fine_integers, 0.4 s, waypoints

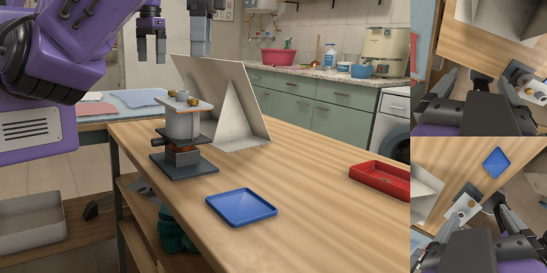R 382 -215 304, 1 1 -100, -76 -65 -1, 94. L 490 145 259, 0 0 -100, 0 -100 0, 94. Base. Camera -65 -711 328, 65 70 -31, 74 -68 2
38155,-21468,30380,-28398,13139,0,9394,49042,14527,25914,31413,0,-3,9400,0,0,0

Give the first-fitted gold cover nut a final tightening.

36949,-26283,28148,-28528,13156,73,9394,48995,14568,25877,31420,0,3,9400,1,9,5
